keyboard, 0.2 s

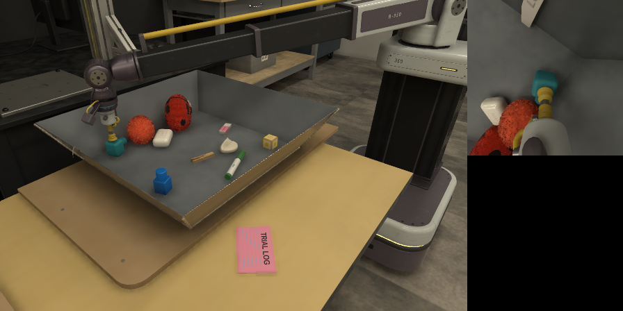R -353 465 862, 0 100 0, -100 0 -10, 0. Camera 519, 0 52 85, 100 1 0

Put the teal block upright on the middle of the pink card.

> f5
